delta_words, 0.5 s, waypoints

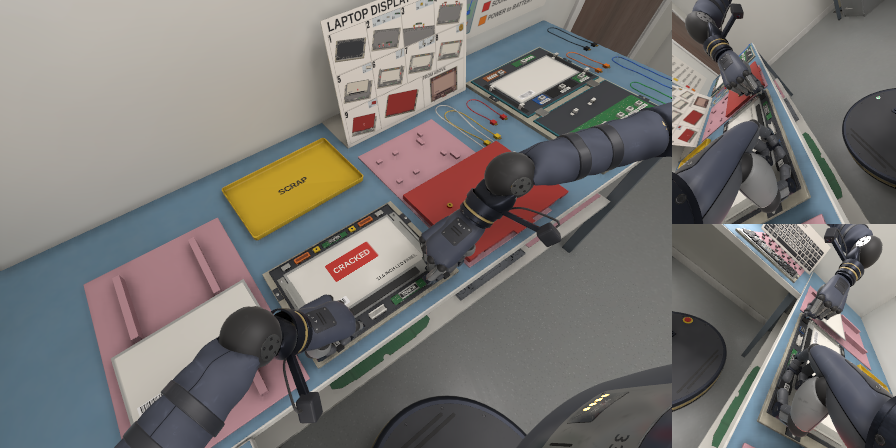R 170 614 310, 0 100 0, -84 0 -54, 3, tips 18 34 106, 18 59 108, 7 44 63, -10 42 56, -22 42 52. L -28 615 180, 0 100 0, -83 0 -55, 3, tips 18 -34 106, 18 -59 108, 7 -44 63, -10 -42 57, -22 -41 52. Base. Camera 634, -4 82 58, 100 5 0

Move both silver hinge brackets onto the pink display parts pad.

R right 23 up 17 away 18 close 3t500506497i501493496m500501500r500500500l500500500 L right 28 up 17 away 21 close 3t501494497i501507496m500500499r499499499l500500499 B500500500
